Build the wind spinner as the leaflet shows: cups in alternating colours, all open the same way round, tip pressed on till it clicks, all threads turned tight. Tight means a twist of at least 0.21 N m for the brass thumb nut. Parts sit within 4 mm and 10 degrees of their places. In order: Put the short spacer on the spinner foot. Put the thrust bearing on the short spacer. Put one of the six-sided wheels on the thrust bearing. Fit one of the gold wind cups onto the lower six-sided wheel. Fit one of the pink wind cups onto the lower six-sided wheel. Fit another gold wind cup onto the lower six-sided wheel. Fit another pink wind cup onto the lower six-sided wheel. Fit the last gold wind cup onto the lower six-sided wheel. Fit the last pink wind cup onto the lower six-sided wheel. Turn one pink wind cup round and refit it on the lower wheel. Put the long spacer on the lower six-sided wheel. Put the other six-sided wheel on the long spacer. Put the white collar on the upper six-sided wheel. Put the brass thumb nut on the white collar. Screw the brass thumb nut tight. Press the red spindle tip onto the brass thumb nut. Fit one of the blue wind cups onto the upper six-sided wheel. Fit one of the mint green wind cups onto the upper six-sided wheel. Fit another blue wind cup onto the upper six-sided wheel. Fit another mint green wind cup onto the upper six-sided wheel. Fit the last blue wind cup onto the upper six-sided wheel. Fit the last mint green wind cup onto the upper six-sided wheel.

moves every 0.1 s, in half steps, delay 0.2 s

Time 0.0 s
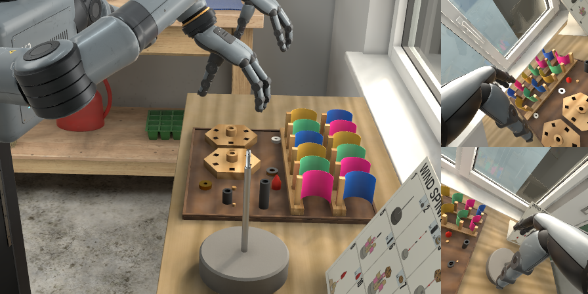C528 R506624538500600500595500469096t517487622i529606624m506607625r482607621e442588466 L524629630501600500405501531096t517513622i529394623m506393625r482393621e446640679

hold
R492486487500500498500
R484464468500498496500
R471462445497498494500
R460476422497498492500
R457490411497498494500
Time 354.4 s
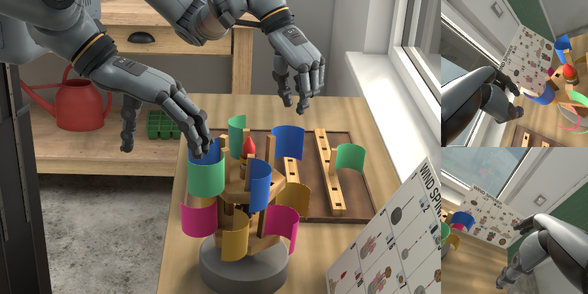C528 R480607457521598494593478471096t517487622i529606623m506607625r482607621e366532451 L535623532508600499435506576011t516473624i525434625m506456575r487460566e486617626

L547562575498512502500
L548562577498512502500
L548562577498512502500
L546560577498514502500
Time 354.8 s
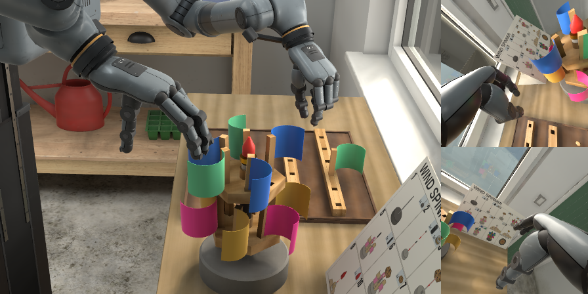C528 R480607457521598494593478471096t517487622i529606623m506607625r482607621e366532451 L545637548506600497443506582011t516473624i525434625m506456575r487460566e480616640

L545560575498514502500
L547560575498512502500
L545562575500512504500
L545562575500514504500
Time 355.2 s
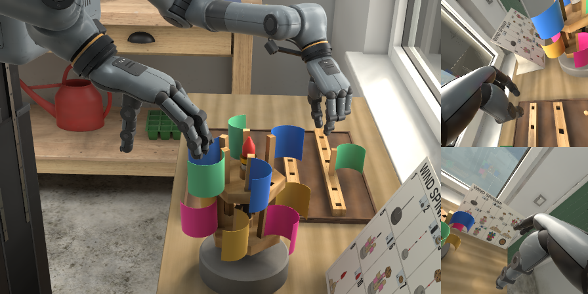C528 R480607457521598494593478471096t517487622i529606623m506607625r482607621e366532451 L557652567504600495452506588011t516473624i525434625m506456575r487460566e477613648

L547558573498514502500
L540548562498510500500
L528536547500508500500
L515518524
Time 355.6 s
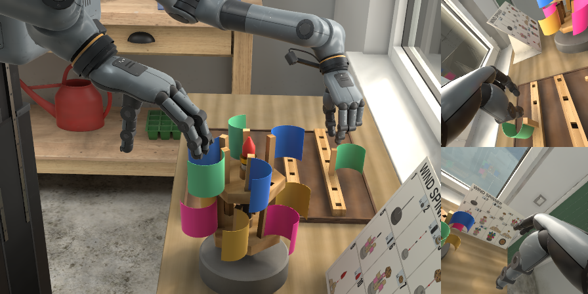C528 R480607457521598494593478471096t517487622i529606623m506607625r482607621e366532451 L567666584500600494461506592011t516473624i525434625m506456575r487460566e480611648

L503506508
hold
hold
L494516501
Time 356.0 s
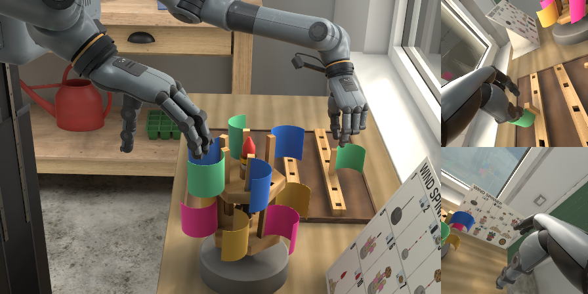C528 R480607457521598494593478471096t517487622i529606623m506607625r482607621e366532451 L570669588500600493464506593011t516473624i525434625m506456575r487460566e482610646

L488534501
L490536499500500502500
L496532500t500496500i500502500
L498532500t500494500i499504500
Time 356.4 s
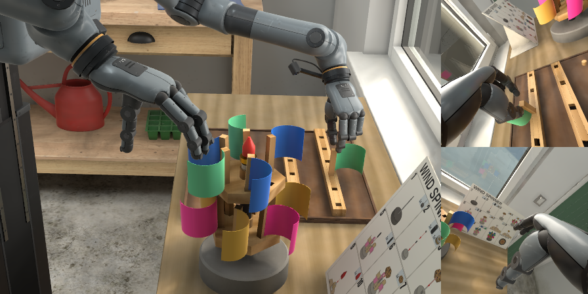C528 R480607457521598494593478471096t517487622i529606623m506607625r482607621e366532451 L569673588500600494464506593011t516473624i525434625m506456575r487460566e481611646

L498528500t500494500i499504500
L500516500t500494500i499505500
Lt500494500i499505500
Lt500494500i499505500
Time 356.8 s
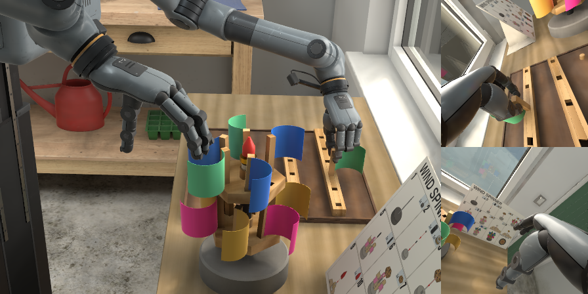C528 R480607457521598494593478471096t517487622i529606623m506607625r482607621e366532451 L568680588499600494464505593003t517467624i525438625m506456575r487460566e481613644

Lt501496499i500503499
Lt501490496i499510496m500500497r500500498
Lt503483493i499516493r500500497
Lt503482493i499517493m500500497r500500497
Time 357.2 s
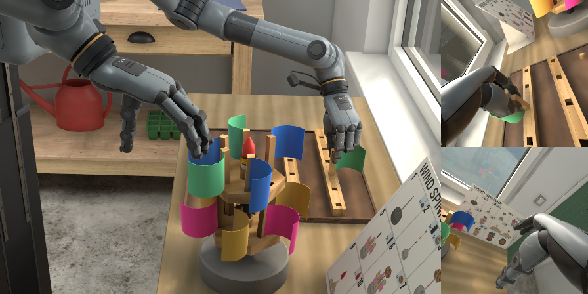C528 R480607457521598494593478471096t517487622i529606623m506607625r482607621e366532451 L568681588499600494464506593000t516464625i525440626m506456575r487460566e481613644

L500496500t503482493i499518492m500500497r500500497
L498492500m500500497r500500497
L500490500m500500497r500500497
L500488500i499517493m500500497r500500497
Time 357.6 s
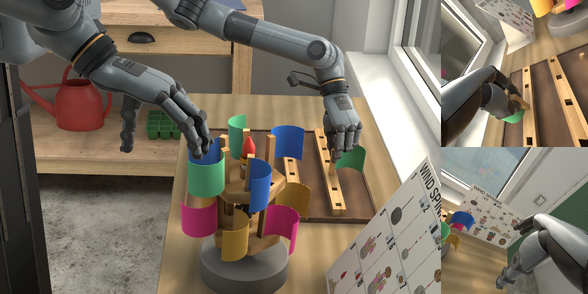C528 R480607457521598494593478471096t517487622i529606623m506607625r482607621e366532451 L568680588499600494464505593000t516463623i525442625m506456571r487460562e481613644

L500482500
L498476500m500500497r500499498
L498470500
L498464496t505483494m500500497r500499498
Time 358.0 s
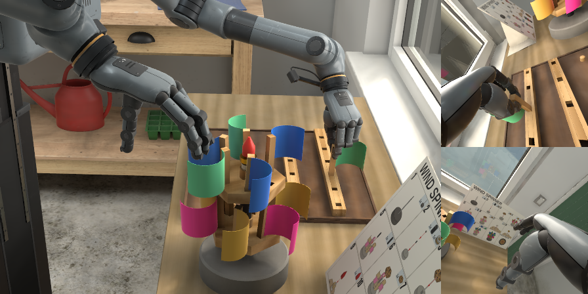C528 R480607457521598494593478471096t517487622i529606623m506607625r482607621e366532451 L568677588499600494464506593000t515463623i525442625m506456567r487460559e480613645

L501456476500504500500
L502450453500510500500
L504450431500512500500m500499499r500499499
L504450415500512500500
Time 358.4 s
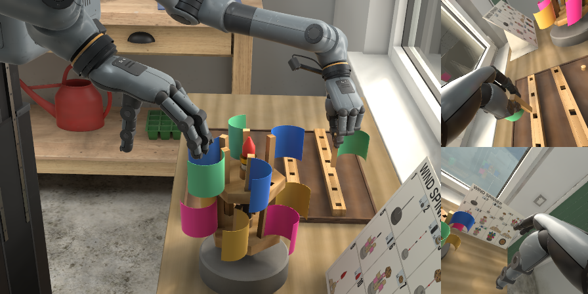C528 R480607457521598494593478471096t517487622i529606623m506607625r482607621e366532451 L568670586500600494465506593000t514462623i525442625m506456564r487458557e481611647

L505450411502512500500
L503450411500512500500
L501452411500512498500
L499452411500510498500
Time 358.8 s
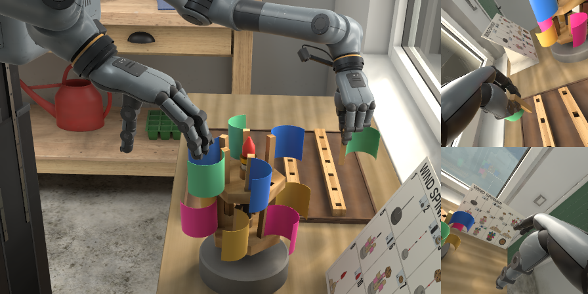C528 R480607457521598494593478471096t517487622i529606623m506607625r482607621e366532451 L569657566499600495475505597000t514462623i525442625m506455563r486458556e488609639

L493450412500510500500
L486450415500512500500
L476450416500512498500t507483494i499518493
L468446419500512498500
